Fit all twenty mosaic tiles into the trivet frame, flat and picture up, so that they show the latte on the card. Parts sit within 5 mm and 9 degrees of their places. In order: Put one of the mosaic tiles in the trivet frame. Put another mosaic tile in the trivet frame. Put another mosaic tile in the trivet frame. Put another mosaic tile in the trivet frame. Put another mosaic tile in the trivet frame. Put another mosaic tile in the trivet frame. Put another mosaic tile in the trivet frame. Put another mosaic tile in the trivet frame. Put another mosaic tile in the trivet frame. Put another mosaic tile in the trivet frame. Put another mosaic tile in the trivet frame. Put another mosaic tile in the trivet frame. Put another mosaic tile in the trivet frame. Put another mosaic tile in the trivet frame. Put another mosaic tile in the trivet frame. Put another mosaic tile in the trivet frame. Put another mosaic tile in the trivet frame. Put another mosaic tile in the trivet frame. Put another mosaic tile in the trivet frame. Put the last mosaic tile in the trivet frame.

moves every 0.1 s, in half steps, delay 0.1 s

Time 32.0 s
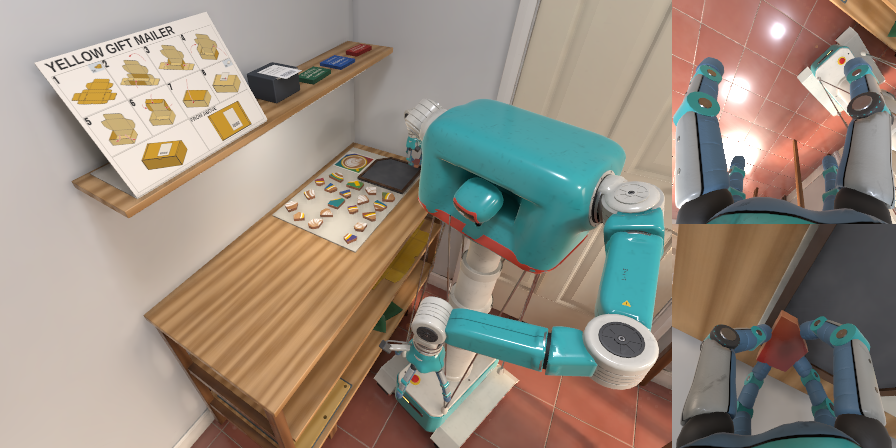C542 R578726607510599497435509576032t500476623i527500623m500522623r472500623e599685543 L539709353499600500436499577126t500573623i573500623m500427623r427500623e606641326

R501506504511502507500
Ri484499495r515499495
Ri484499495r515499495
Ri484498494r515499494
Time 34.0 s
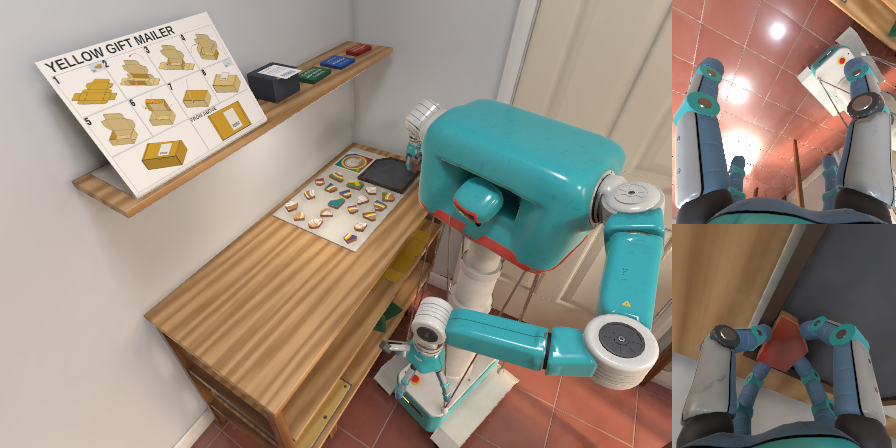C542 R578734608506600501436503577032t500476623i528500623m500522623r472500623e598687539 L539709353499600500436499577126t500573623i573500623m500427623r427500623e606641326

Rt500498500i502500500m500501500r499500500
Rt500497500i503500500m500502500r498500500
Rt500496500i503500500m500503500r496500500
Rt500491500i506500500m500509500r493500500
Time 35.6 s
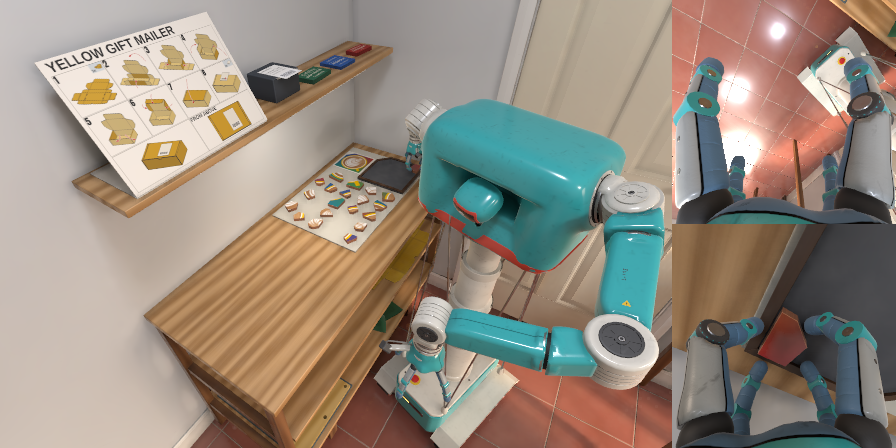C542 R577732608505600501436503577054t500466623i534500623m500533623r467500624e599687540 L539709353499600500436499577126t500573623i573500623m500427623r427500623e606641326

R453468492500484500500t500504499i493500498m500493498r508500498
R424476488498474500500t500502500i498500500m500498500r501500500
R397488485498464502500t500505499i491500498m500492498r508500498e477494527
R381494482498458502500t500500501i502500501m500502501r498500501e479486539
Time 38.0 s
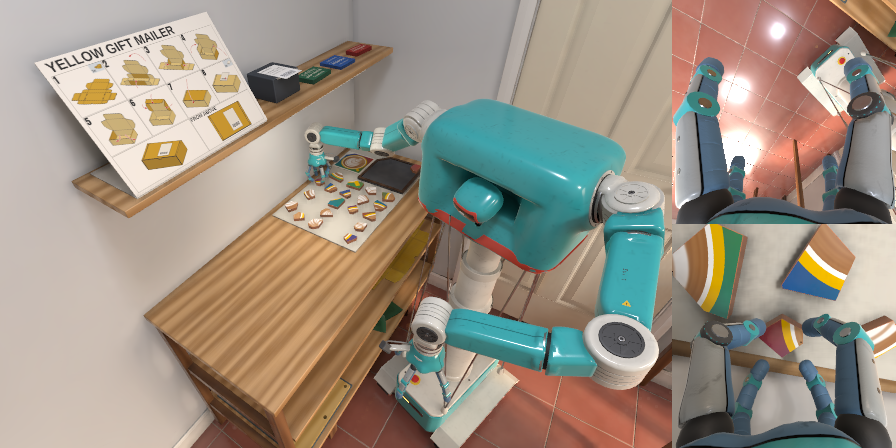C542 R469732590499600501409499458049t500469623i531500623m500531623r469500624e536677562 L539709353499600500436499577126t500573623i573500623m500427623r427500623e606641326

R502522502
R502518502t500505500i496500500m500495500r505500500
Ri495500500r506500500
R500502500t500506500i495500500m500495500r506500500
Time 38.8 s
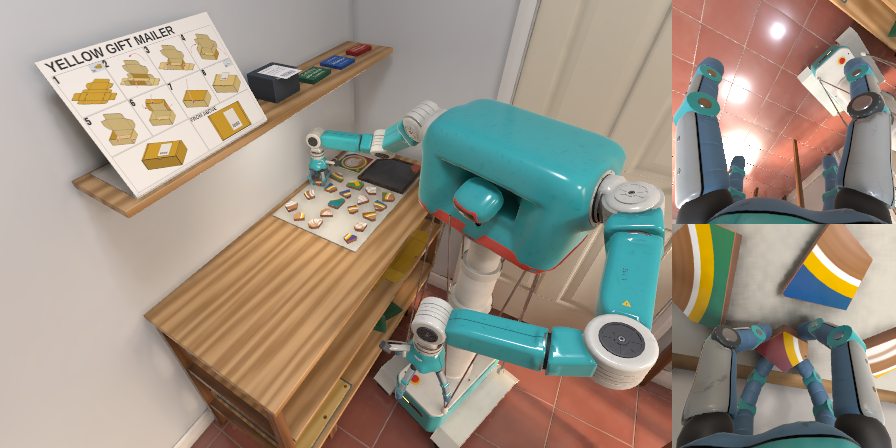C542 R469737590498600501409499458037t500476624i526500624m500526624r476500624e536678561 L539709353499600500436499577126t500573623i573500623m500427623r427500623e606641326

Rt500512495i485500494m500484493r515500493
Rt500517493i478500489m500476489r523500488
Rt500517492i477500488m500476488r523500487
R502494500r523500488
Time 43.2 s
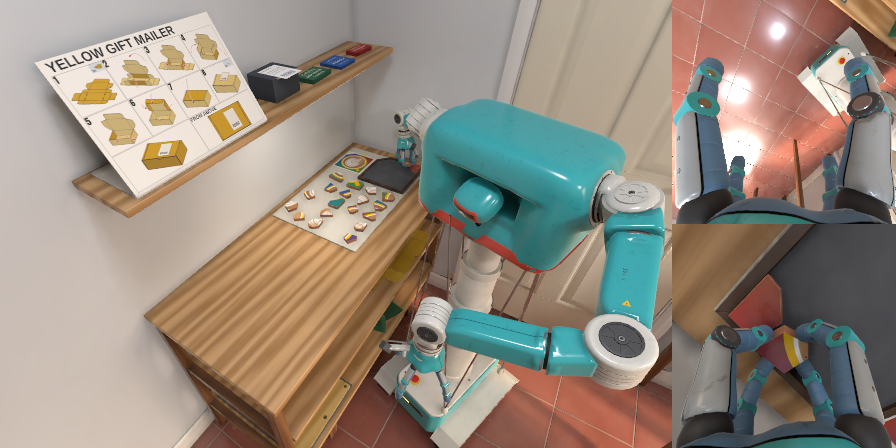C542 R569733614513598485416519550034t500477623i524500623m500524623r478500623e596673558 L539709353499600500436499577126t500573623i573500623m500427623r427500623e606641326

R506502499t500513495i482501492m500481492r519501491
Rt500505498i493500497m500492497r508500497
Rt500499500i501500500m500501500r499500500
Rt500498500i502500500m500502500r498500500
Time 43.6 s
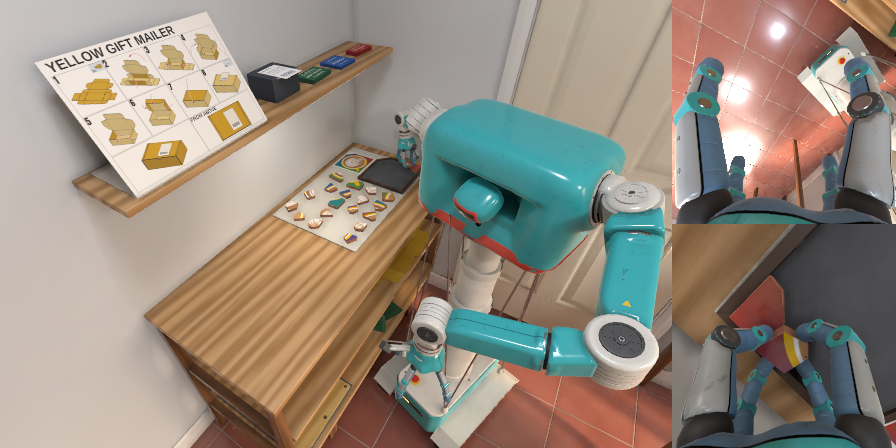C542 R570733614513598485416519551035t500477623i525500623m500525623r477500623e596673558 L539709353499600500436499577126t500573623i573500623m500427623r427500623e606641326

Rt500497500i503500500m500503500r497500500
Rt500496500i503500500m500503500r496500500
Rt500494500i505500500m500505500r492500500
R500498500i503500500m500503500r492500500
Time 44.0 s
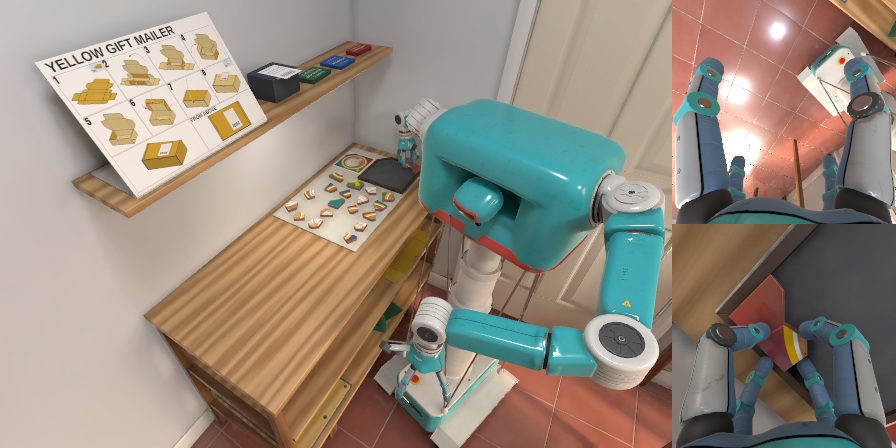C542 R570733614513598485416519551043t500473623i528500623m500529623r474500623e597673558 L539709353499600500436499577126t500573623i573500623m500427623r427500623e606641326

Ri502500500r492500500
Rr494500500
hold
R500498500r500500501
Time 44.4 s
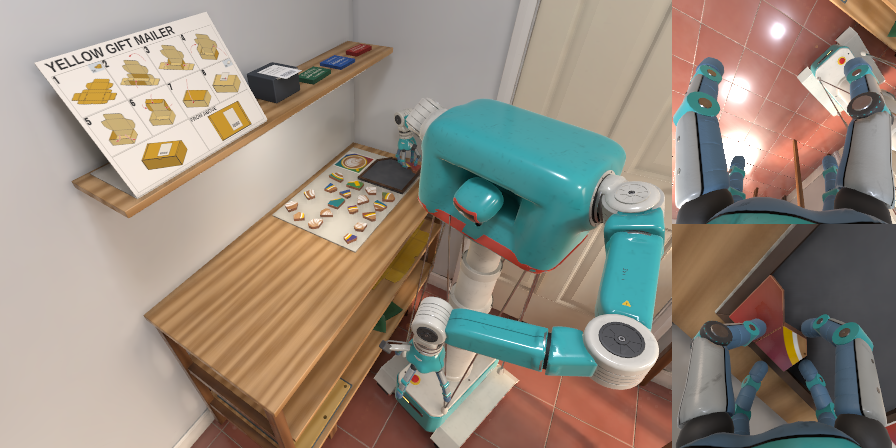C542 R570733614513598485416519551049t500469623i530500623m500531623r466500623e597673558 L539709353499600500436499577126t500573623i573500623m500427623r427500623e606641326

Rr503500500
hold
hold
R500490500
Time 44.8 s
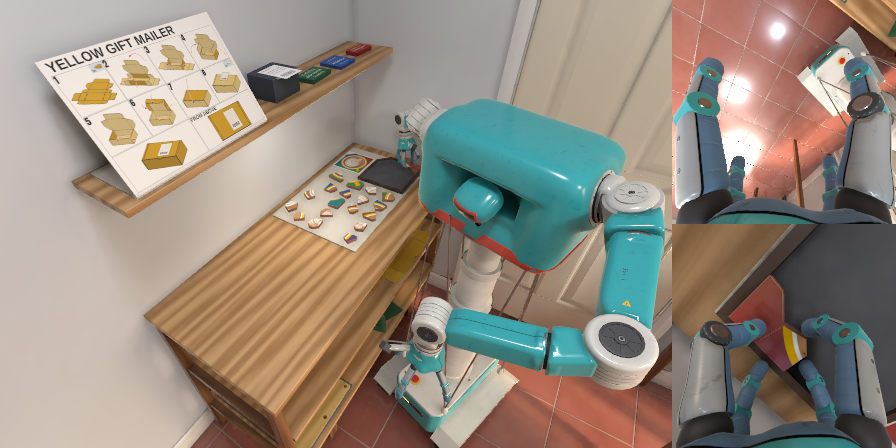C542 R570733614513598485416519551049t500469623i531500623m500531623r468500623e597673558 L539709353499600500436499577126t500573623i573500623m500427623r427500623e606641326

R500482498
R495474493500498500500
R486470484500494502500
R467472464501488504500
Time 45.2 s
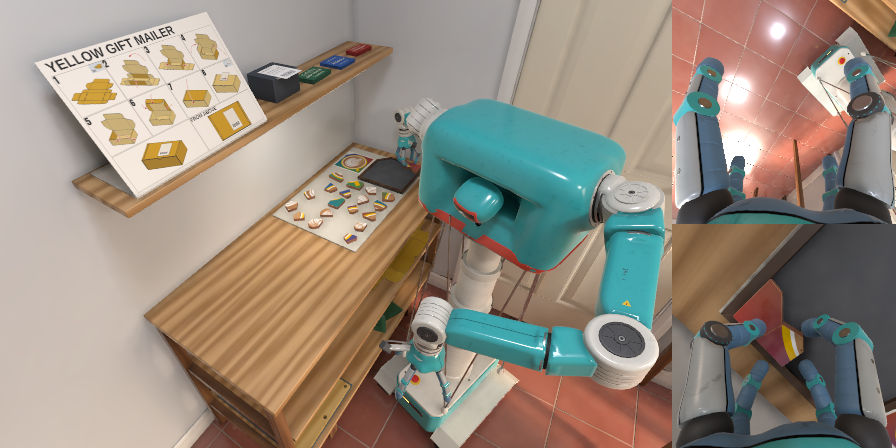C542 R569729613513598485415519549049t500469623i531500623m500531623r469500623e598672558 L539709353499600500436499577126t500573623i573500623m500427623r427500623e606641326

R448478440501480506500
R429488419501474508500
R417496406501468508500
R410498401501466510500e490538467
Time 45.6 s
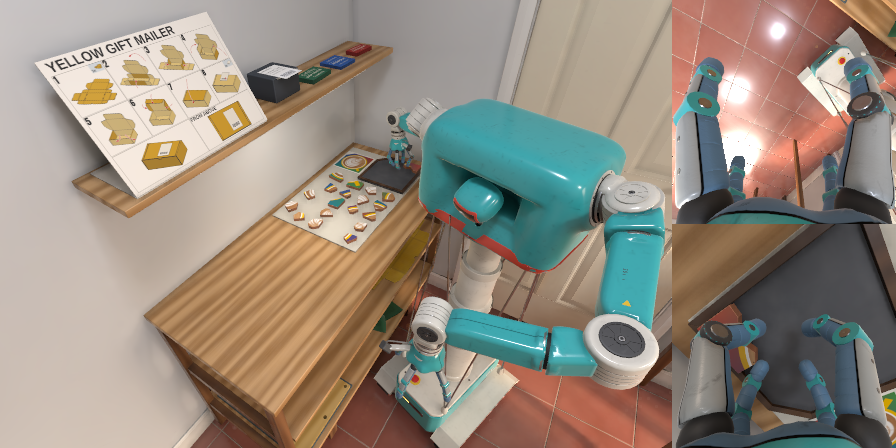C542 R557726599511599488407514535049t500469623i531500623m500531623r469500623e601675553 L539709353499600500436499577126t500573623i573500623m500427623r427500623e606641326

R410498399501466510500
R412498399503466510500e486520488
R412498401503466510500e484510498
R412498401503466510500e476504513
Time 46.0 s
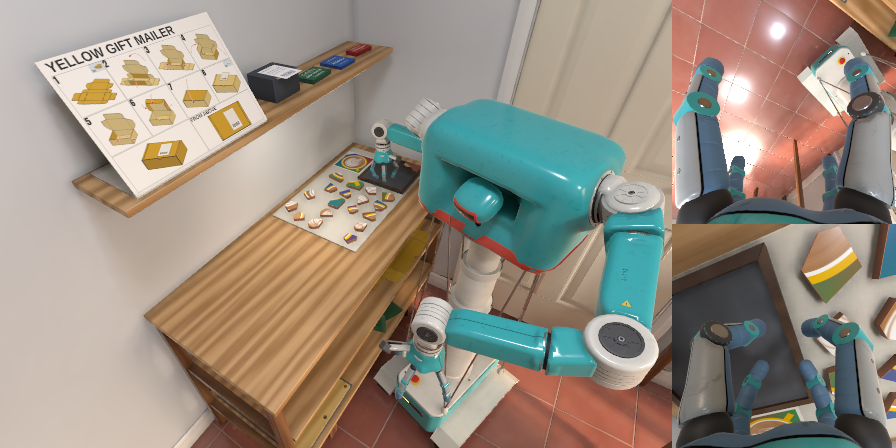C542 R538726577507600493401507510049t500469623i531500623m500531623r469500623e598682548 L539709353499600500436499577126t500573623i573500623m500427623r427500623e606641326

R410500399503466510500e462510519
R412504401505466507500e449508527
R412510401505468507500e437510527
R422520412503470506500e431506529
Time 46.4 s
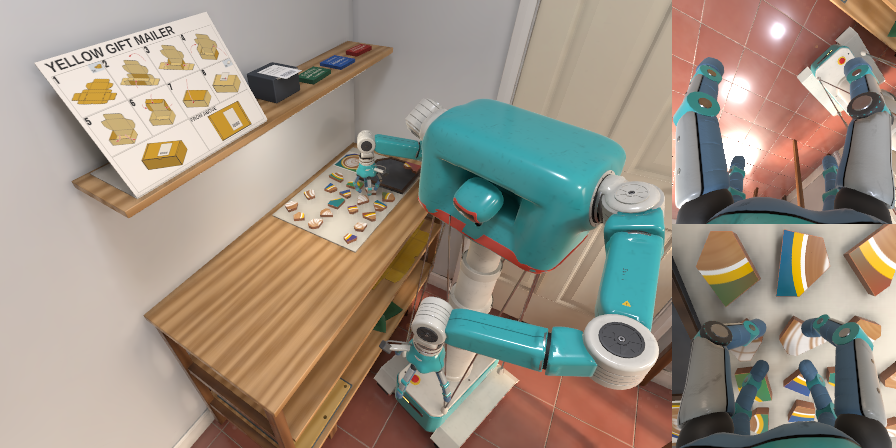C542 R518727555502600498401502485049t500469623i531500623m500531623r469500623e590683551 L539709353499600500436499577126t500573623i573500623m500427623r427500623e606641326

R433524424503474504500e434512519
R455522448503482504500
R473516467501490504500
R490506487500494502500
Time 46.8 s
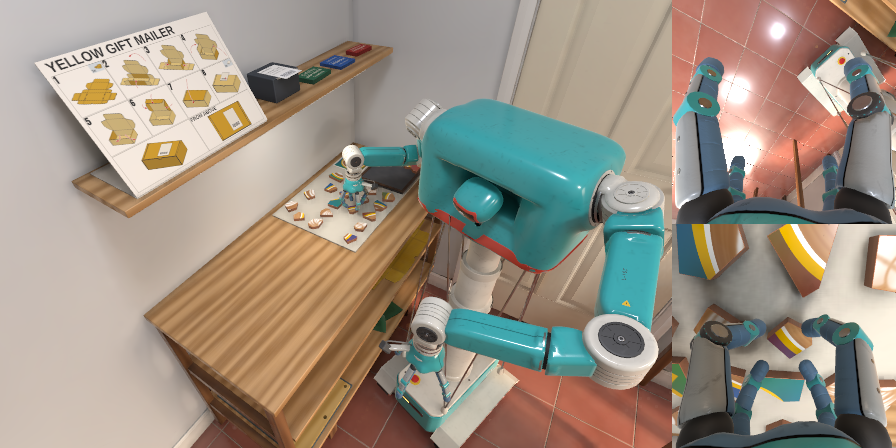C542 R505732541499600500405499469049t500469623i531500623m500531623r469500623e577686555 L539709353499600500436499577126t500573623i573500623m500427623r427500623e606641326

R498500498500498500500
hold
hold
R500506502
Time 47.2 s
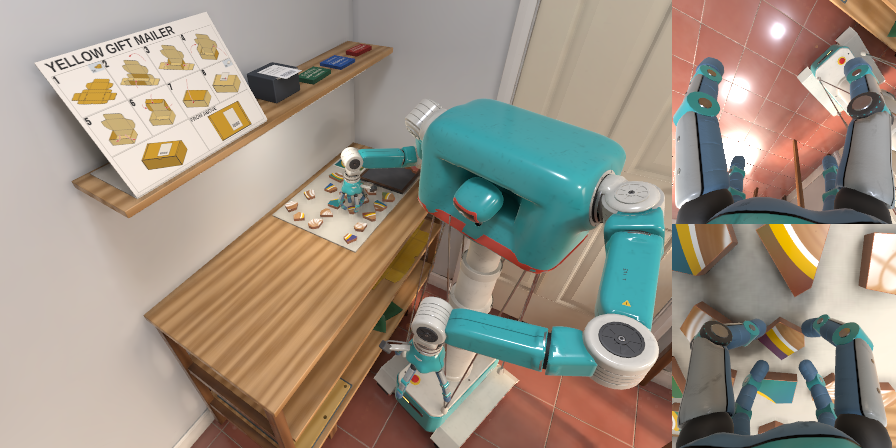C542 R504733540499600500405499468049t500469623i531500623m500531623r469500623e576687555 L539709353499600500436499577126t500573623i573500623m500427623r427500623e606641326

R502516502
R502518502
R500512502t500504500i496500500m500495500r504500500
R500506500t500505500i495500500r505500500
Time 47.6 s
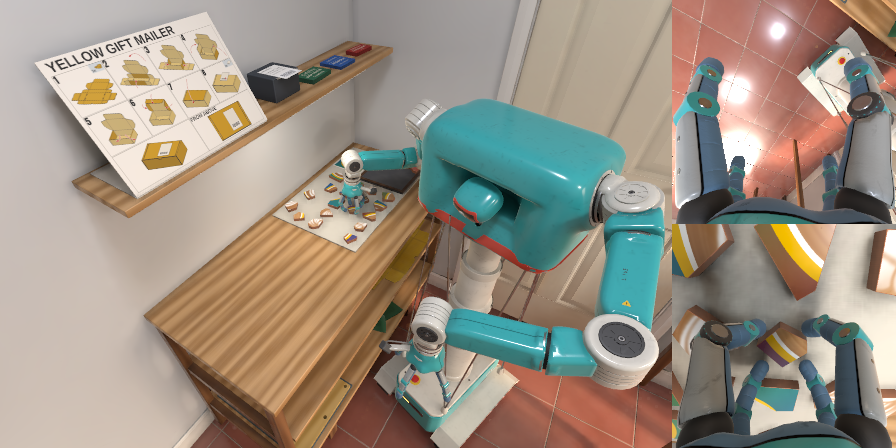C542 R505736540499600500405499468049t500469623i530500623m500531623r469500623e576687554 L539709353499600500436499577126t500573623i573500623m500427623r427500623e606641326

Rt500505500i495500500m500494500r505500500
Rt500505500i495500500m500494500r505500500
Rt500505500i495500500m500494500r505500500
Rt500503500i495500500m500497500r505500500
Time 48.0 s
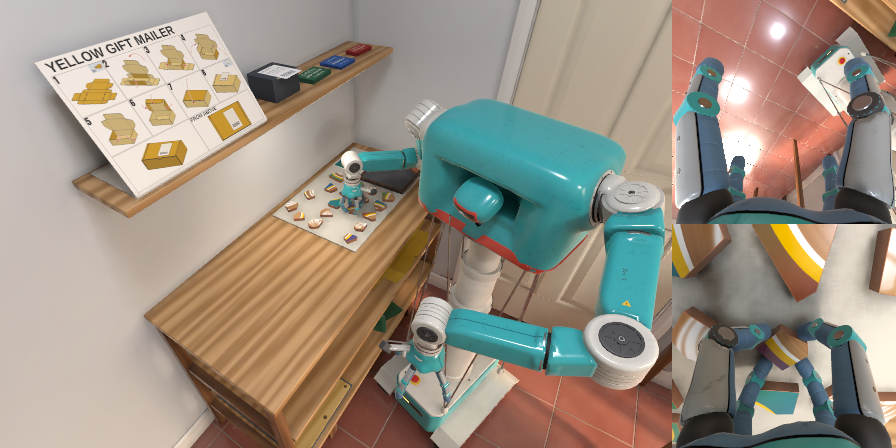C542 R504737540499600500405499468036t500475623i525500623m500525624r475500623e576687554 L539709353499600500436499577126t500573623i573500623m500427623r427500623e606641326

Rt500499500i499500500m500499499r505500500
Rt500505498i494500497m500492497r505500498
Rt500511495i485500493m500483493r513500494
Rt500516493i479500490m500478490r519500490
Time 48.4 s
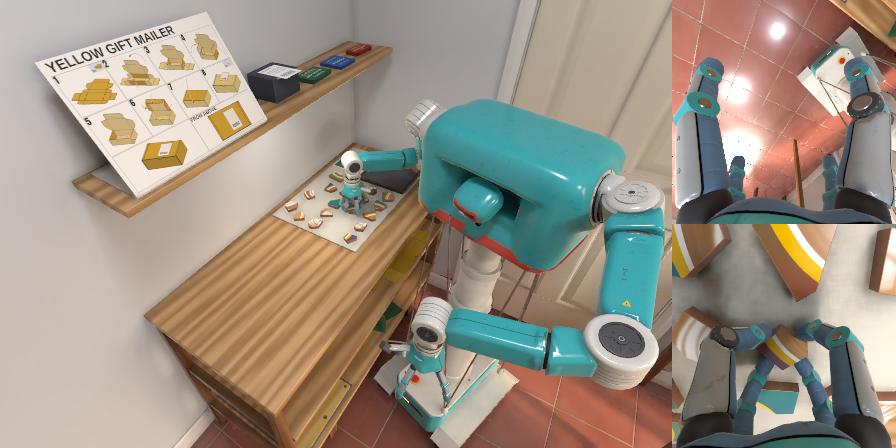C542 R504737540499600500405499468035t500476623i524500623m500524623r477500623e576687554 L539709353499600500436499577126t500573623i573500623m500427623r427500623e606641326

R502496500
R502488500t500514494
R502476502m500478490r518500492
R505462509500502500500
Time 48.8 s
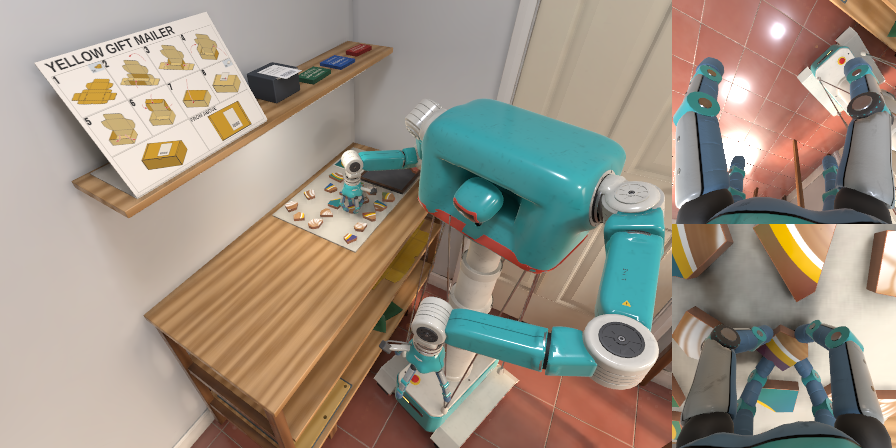C542 R505735540499600500405499468033t500477623i523500623m500523623r478500622e576687554 L539709353499600500436499577126t500573623i573500623m500427623r427500623e606641326

R513456520500506498500e506474527
R528460543497512496500e523458537
R545470565497520494500e546456528
R562482587497526494500e564460512
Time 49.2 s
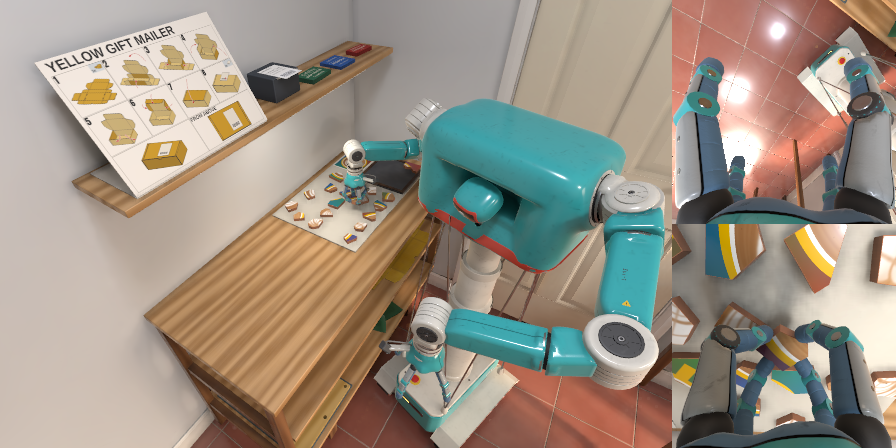C542 R509727546501600499403501474033t500477623i523500623m500523623r478500623e578682559 L539709353499600500436499577126t500573623i573500623m500427623r427500623e606641326

R574494601497530492500e571464503
R577498609497534492500e561476492
R577498609497534490500e549478491
R579498609496532488500e538472499
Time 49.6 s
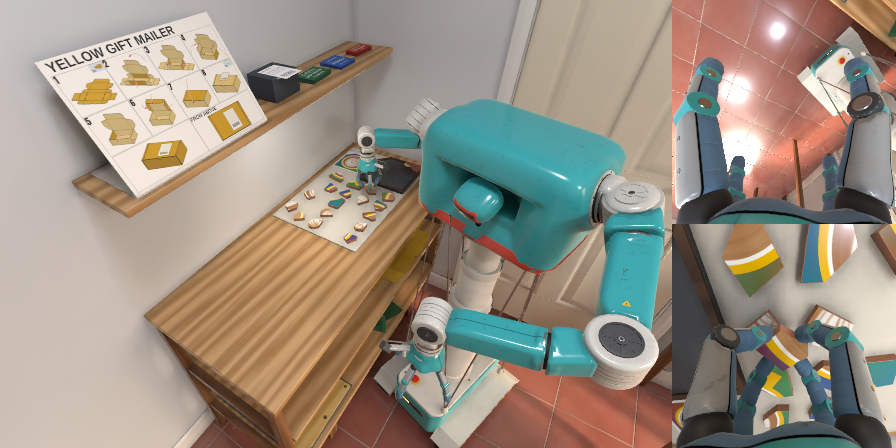C542 R524726568505600496400505497033t500477623i523500623m500523623r478500623e592674560 L539709353499600500436499577126t500573623i573500623m500427623r427500623e606641326

R579498609496532488500e527470506
R577500609498534488500
R577500609500534488500
R577500609501532490500
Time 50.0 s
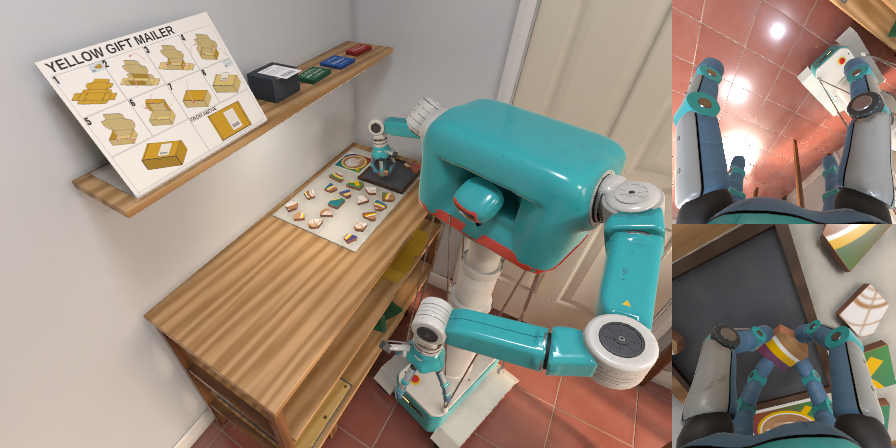C542 R541726591513599491403514522033t500477623i523500623m500523623r478500623e598668561 L539709353499600500436499577126t500573623i573500623m500427623r427500623e606641326

R575502607501530490500
R569508598501528490500i479500490m501477489r519500491
R559510583503524492500t500516493i477500489m501475487r521500489
R542508559503518494500
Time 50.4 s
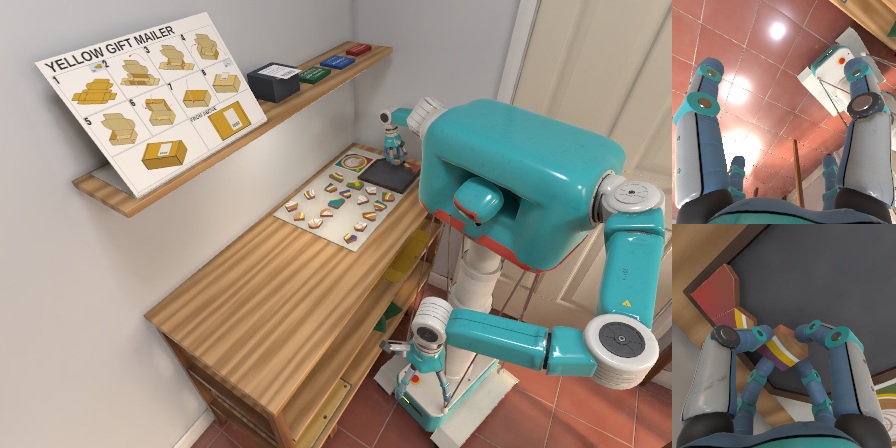C542 R557728613517598488412521542033t500477623i523500623m500523623r478500622e596663566 L539709353499600500436499577126t500573623i573500623m500427623r427500623e606641326

R525504535501510496500
R510502515502504498500m501475488
hold
hold
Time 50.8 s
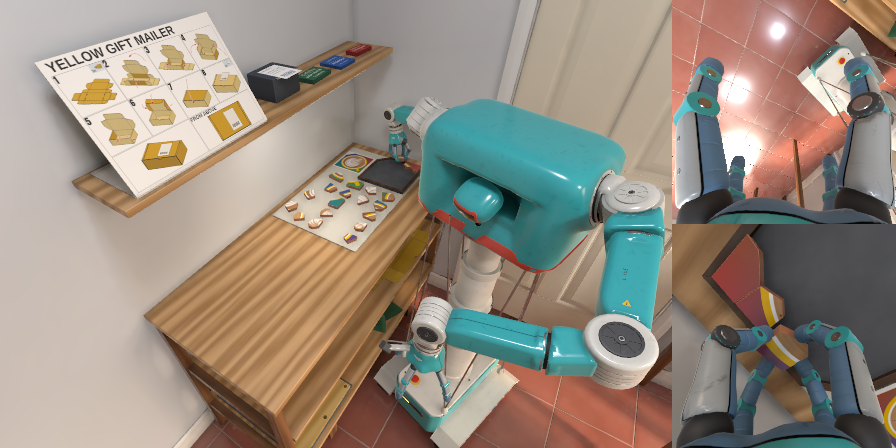C542 R561729620519597488415522548032t500477623i522500623m500523623r478500622e592661569 L539709353499600500436499577126t500573623i573500623m500427623r427500623e606641326

hold
hold
R500500500500502500500
R500502498
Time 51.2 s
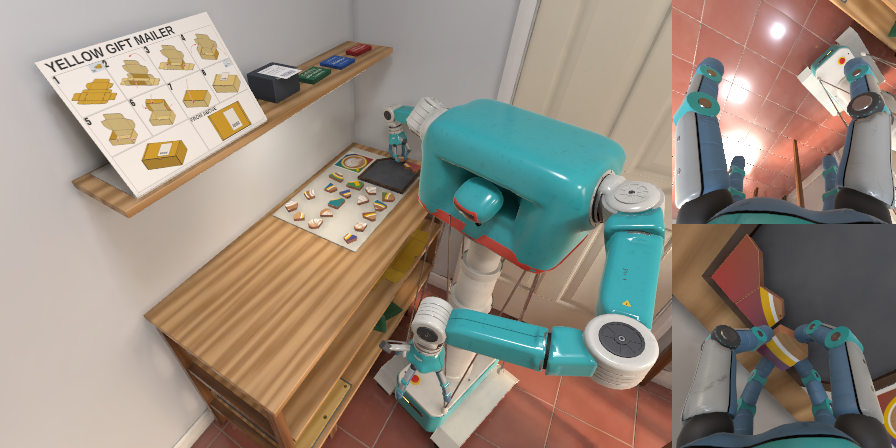C542 R561729620519597488415522548032t500477623i522500623m500523623r478500622e593662569 L539709353499600500436499577126t500573623i573500623m500427623r427500623e606641326

R500504498
R500508498
R500510500
R500510500
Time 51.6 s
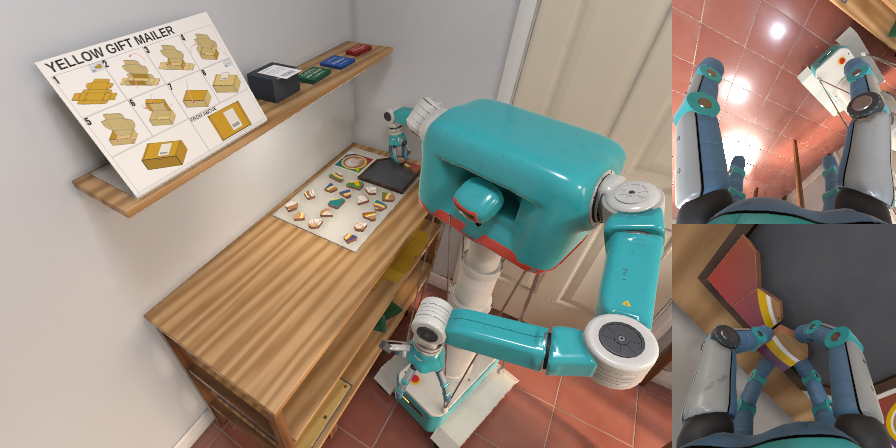C542 R561731619519597488416522549032t500477623i522500623m500523623r478500622e592662568 L539709353499600500436499577126t500573623i573500623m500427623r427500623e606641326

R500508500
R500508500
R502506500
R502504502t500514494i480500491m501478490r519500491
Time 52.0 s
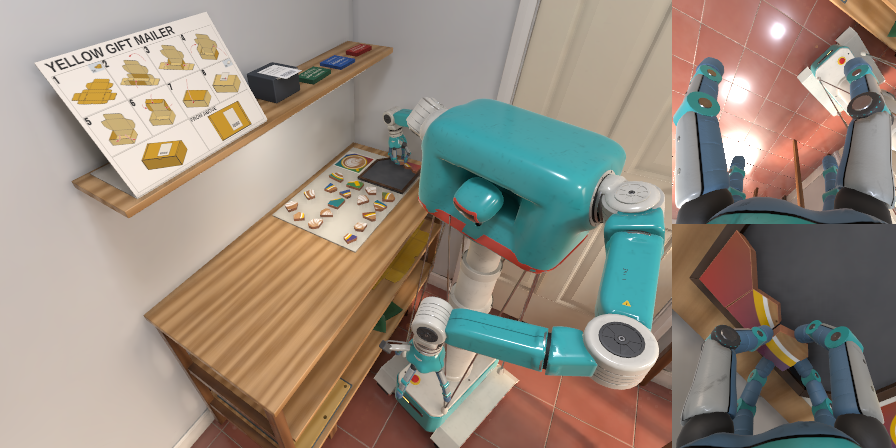C542 R561733619519597488416522549032t500477623i522500623m500523623r478500622e591663568 L539709353499600500436499577126t500573623i573500623m500427623r427500623e606641326

Rt500507497i490500496m500489496r509500496
Rt500499500i501500500m500501500r499500500
Rt500498500i502500500m500502500r498500500
Rt500497500i502500500m500502500r498500500
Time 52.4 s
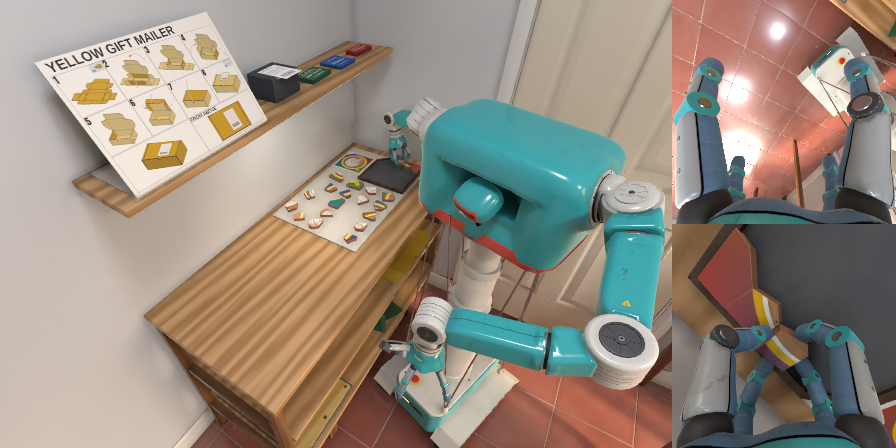C542 R562734620519597488416522549036t500476623i524500623m500525624r476500623e591664568 L539709353499600500436499577126t500573623i573500623m500427623r427500623e606641326

Rt500497500i503500500m500503500r497500500
Rt500497500r497500500
Ri503500500m500503500
Rr498500500
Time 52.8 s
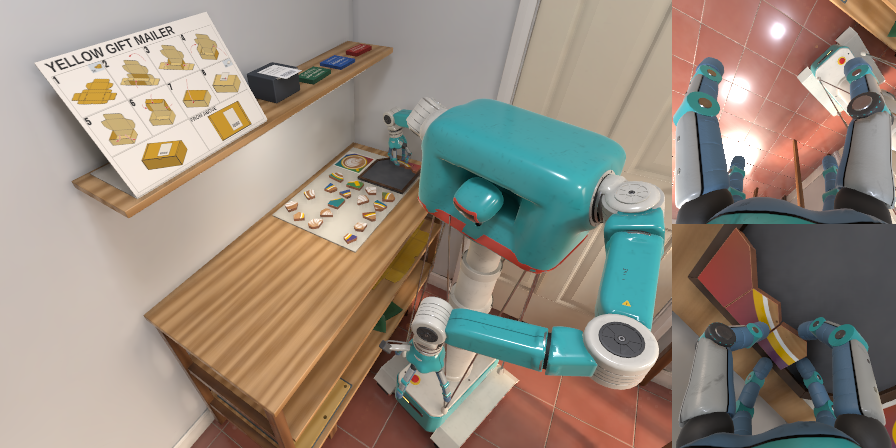C542 R562733620519597488416522549042t500472623i527500623m500527624r473500623e591664568 L539709353499600500436499577126t500573623i573500623m500427623r427500623e606641326

hold
hold
hold
R500490500
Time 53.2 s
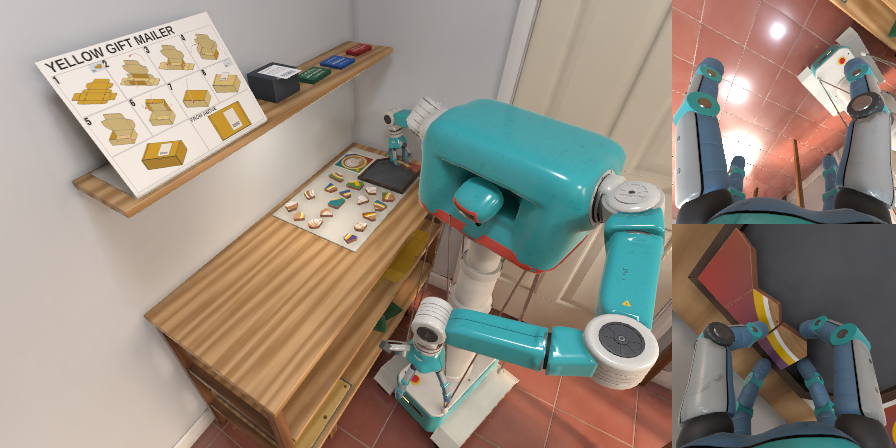C542 R562733620519597488416522549044t500472623i528500623m500529624r472500623e591663568 L539709353499600500436499577126t500573623i573500623m500427623r427500623e606641326

R500482498
R497474492498496500500
R491468481496488503500r499500500
R478472457495472505500t500499500
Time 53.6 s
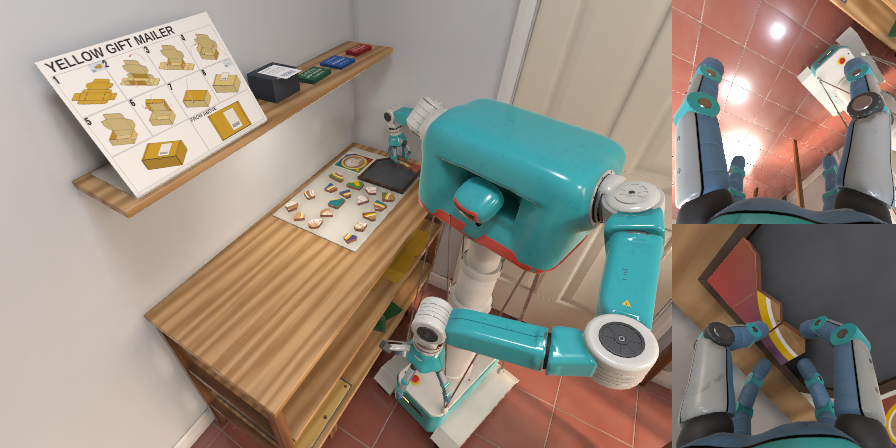C542 R561729618519597487414522547044t500472623i529500623m500529624r472500623e593662568 L539709353499600500436499577126t500573623i573500623m500427623r427500623e606641326

R467478432493456507500
R454488409491442511500
R448494394490432513500e529514472
R443498387490426513500
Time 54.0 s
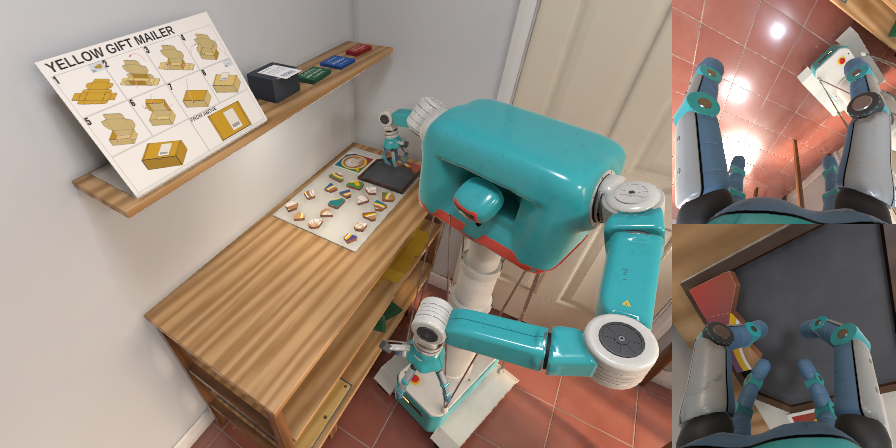C542 R553726602517598489402518512045t500471623i529500623m500529624r471500623e599661565 L539709353499600500436499577126t500573623i573500623m500427623r427500623e606641326

R440498385490424513500
R442498385492426513500
R442498385492426513500
R443498387494424513500
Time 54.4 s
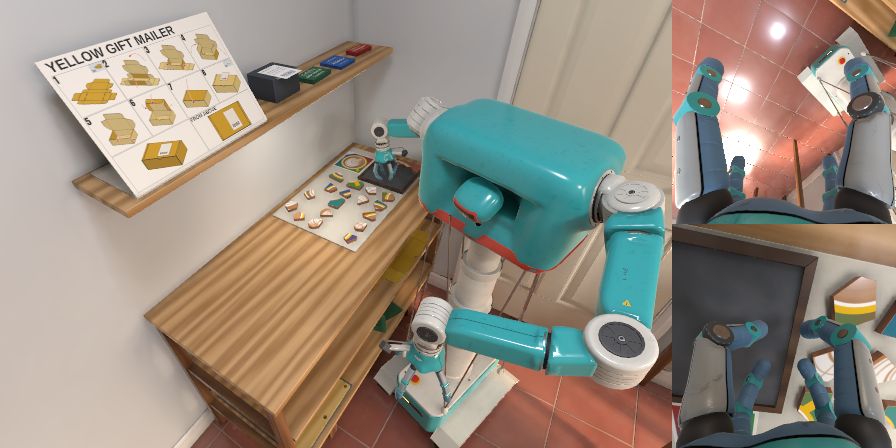C542 R540726577513599492410509457045t500471623i529500623m500529624r471500623e602664561 L539709353499600500436499577126t500573623i573500623m500427623r427500623e606641326

R443498387494424513500e474518505
R443498387496426513500e461524509
R443498387498426512500e448524515
R443498387497424510500e430526519
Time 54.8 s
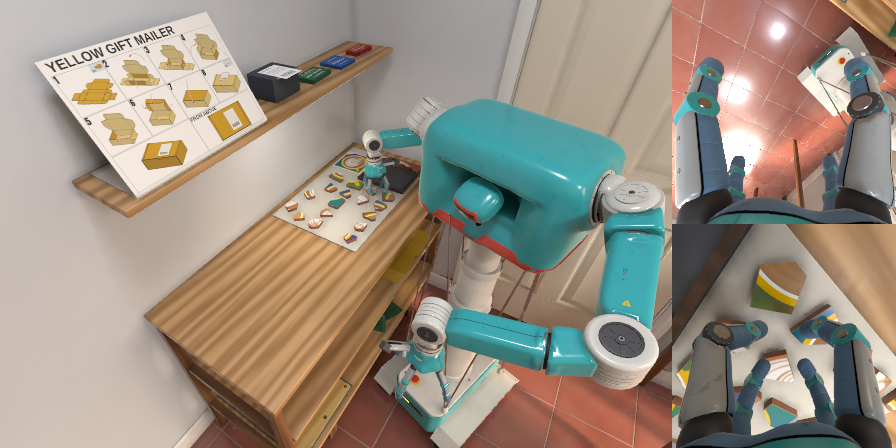C542 R528726553508600495447500415045t500471623i529500623m500529624r471500623e597667562 L539709353499600500436499577126t500573623i573500623m500427623r427500623e606641326

R443496387497424508500e414530520
R443496387499426508500e397534514
R443498387501426508500e384536505
R443506387501424508500e374536493
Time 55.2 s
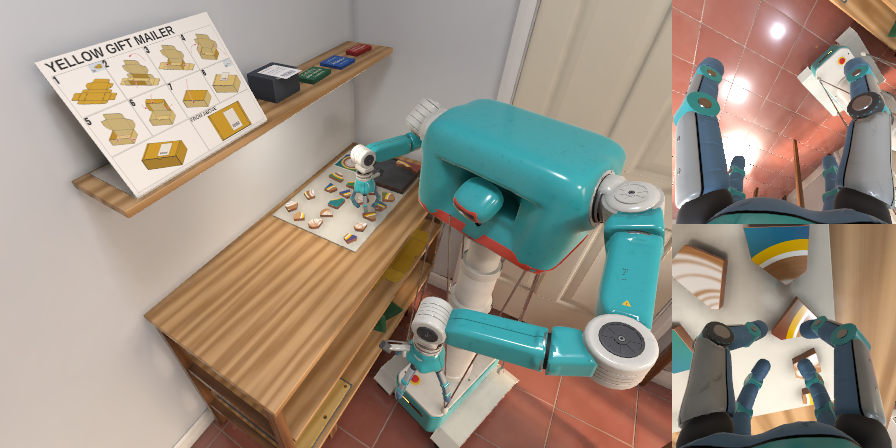C542 R515726528503600498501498400045t500471623i529500623m500529624r471500623e579674566 L539709353499600500436499577126t500573623i573500623m500427623r427500623e606641326

R443512389501426506500e370536479
R448518400501434504500e383532469
R456524415501442504500e402526465
R472522439500460502500
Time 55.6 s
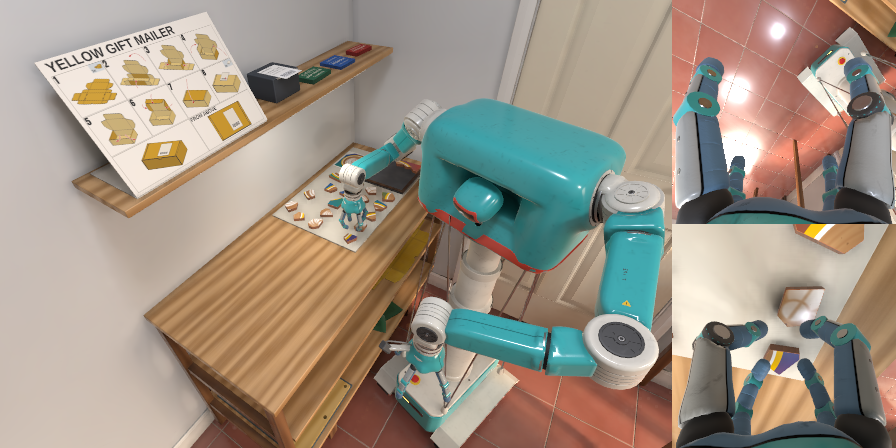C542 R503729505500600500551500414045t500471623i529500623m500529624r471500623e552681562 L539709353499600500436499577126t500573623i573500623m500427623r427500623e606641326

R483516464500476502500
R494506485
R499500496498496500500
hold
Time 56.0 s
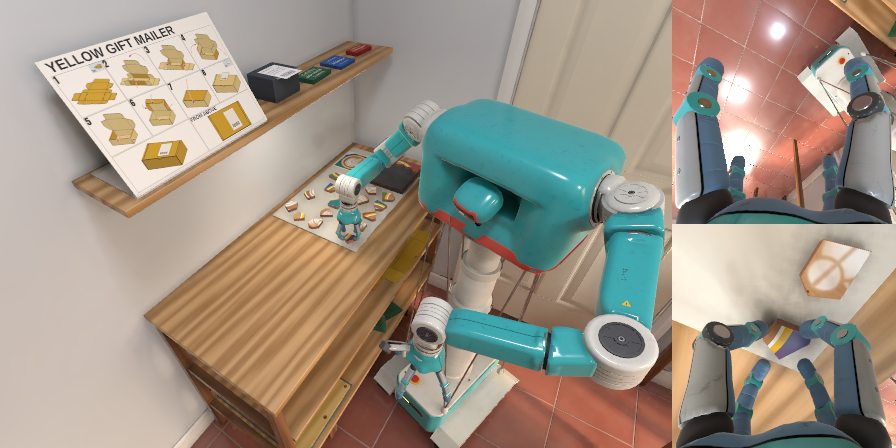C542 R500733498499600501564501423045t500471623i529500623m500529624r471500623e542684557 L539709353499600500436499577126t500573623i573500623m500427623r427500623e606641326

hold
R502508500
R502518500
R500518500
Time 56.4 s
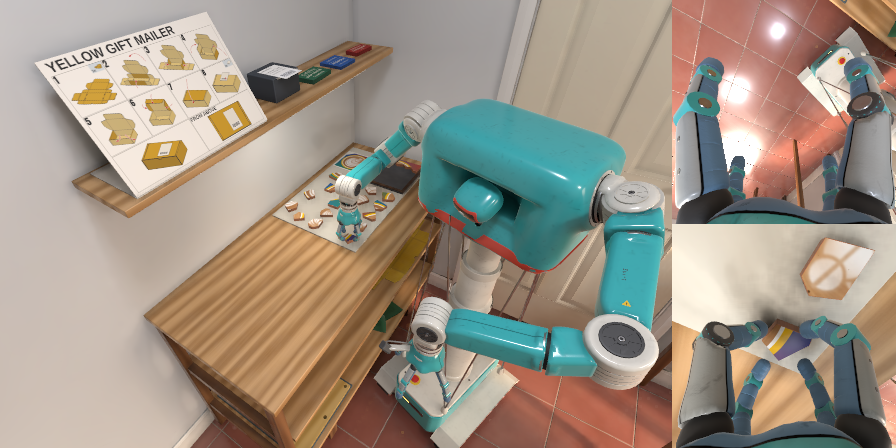C542 R500734498499600500565501424045t500471623i529500623m500529624r471500623e542684557 L539709353499600500436499577126t500573623i573500623m500427623r427500623e606641326

R500514500t500504500i496500500m500495499r504500500
Ri495500500m500494499
R502500500t500505500i495500500m500494500r504500500
Rt500505500i495500500m500495500r504500500
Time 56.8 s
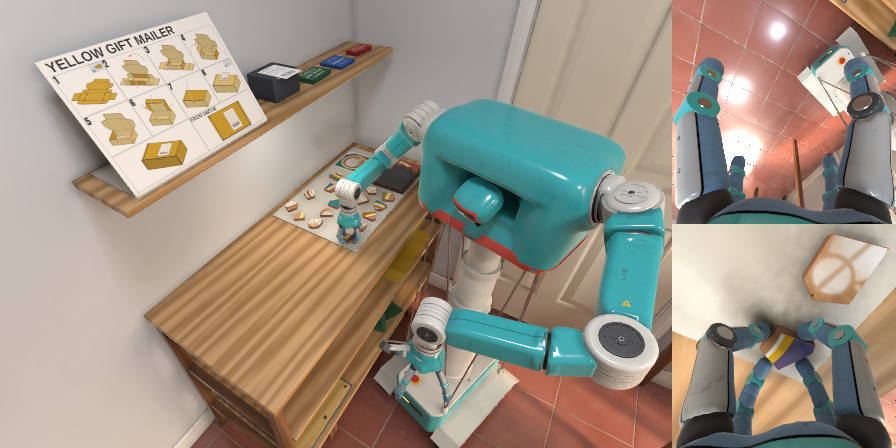C542 R500737498499600500565501424037t500474623i525500623m500525623r474500623e542684557 L539709353499600500436499577126t500573623i573500623m500427623r427500623e606641326

Rt500505500i495500500m500495500r504500500
Rt500501500i499500500m500499500r501500500
Rt500506497i490500496m500490496r509500497
Rt500512494i482500491m500482491r517500492
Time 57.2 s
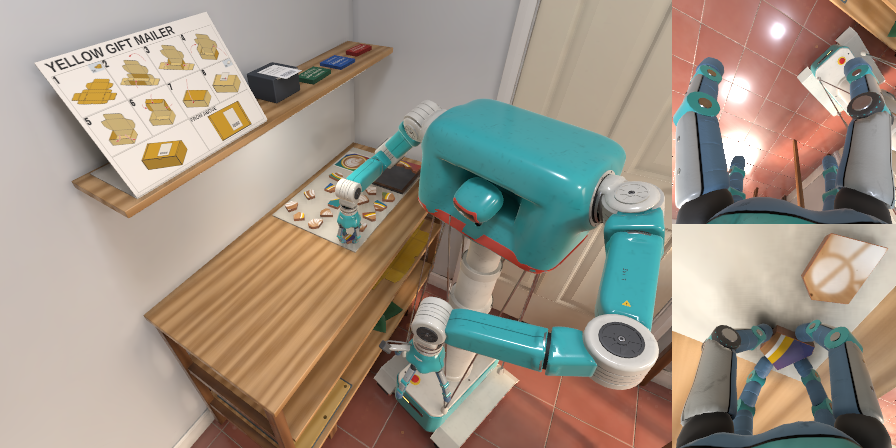C542 R500737498499600500565501424034t500476624i524500624m500523624r475500623e542684557 L539709353499600500436499577126t500573623i573500623m500427623r427500623e606641326

Rt500516492i476500487m500476487r523500488
R500488502i477500488r521500489
R500476502i478500489m500477488
R503462508500506500500r520500490
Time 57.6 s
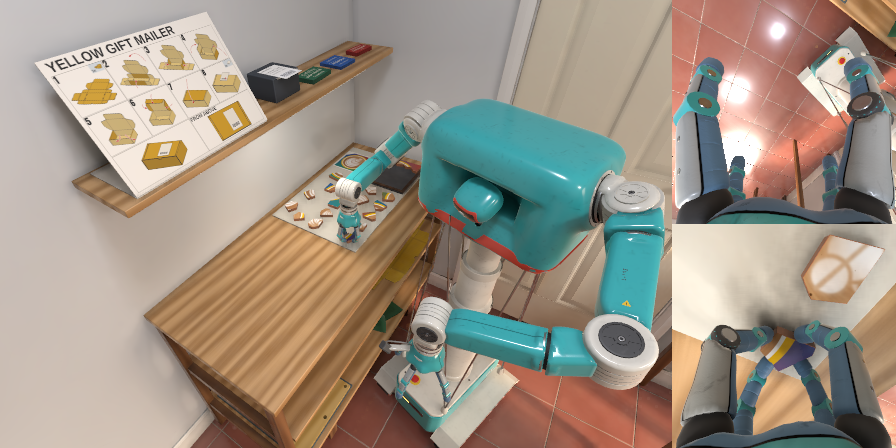C542 R500735498499600500565501424031t500478622i522500623m500522623r478500622e542684557 L539709353499600500436499577126t500573623i573500623m500427623r427500623e606641326

R508456515500516500500
R514460532500532500500e534496514
R521470552500548498500e548482528
R529482569500564498500e564470540
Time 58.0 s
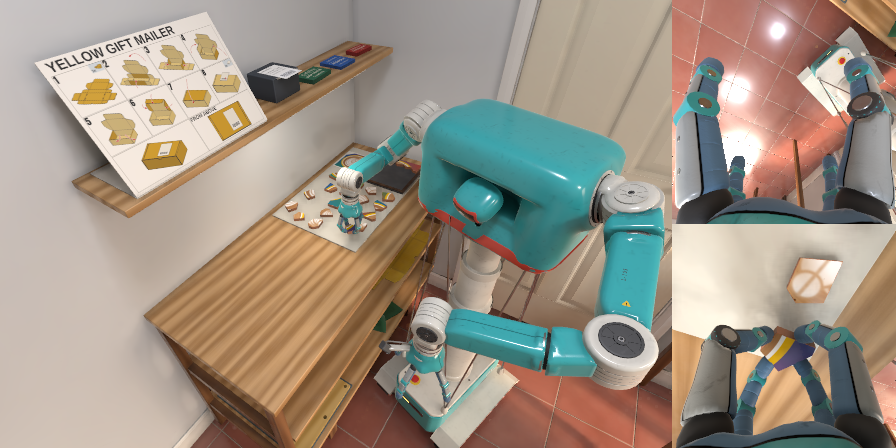C542 R502728503499600500551500414031t500478622i522500623m500522623r478500622e545683559 L539709353499600500436499577126t500573623i573500623m500427623r427500623e606641326

R535492580500576498500e589476531
R537498584498582498500e607488514
R538498586499582496500e605490502
R536498586501582496500e596492493
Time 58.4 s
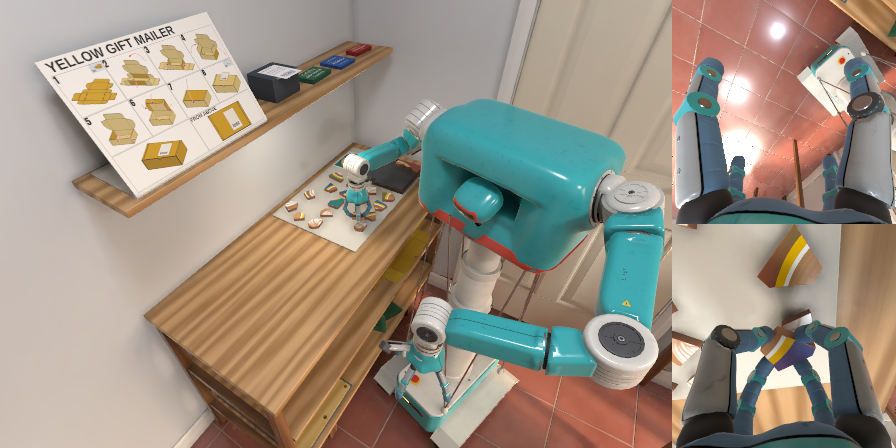C542 R509726520500600499496499400031t500478622i522500623m500522623r478500622e563678565 L539709353499600500436499577126t500573623i573500623m500427623r427500623e606641326

R536498586501582496500e589492484
R535500584501580494500e578494482
R537498584501580494500e570494477
R536498586501582494500e559498474
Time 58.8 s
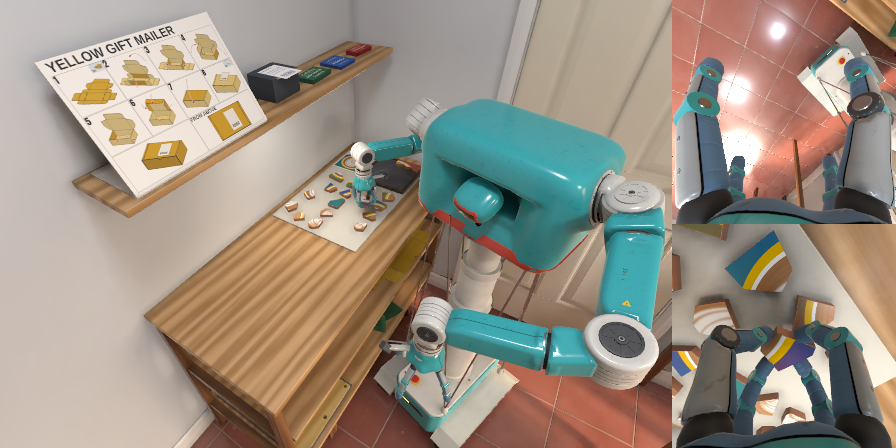C542 R517726538504600498440500420031t500478622i522500623m500522623r478500622e582676563 L539709353499600500436499577126t500573623i573500623m500427623r427500623e606641326

R536498586501582494500
R535500584503580494500
R535498584505580491500
R535498584505580491500
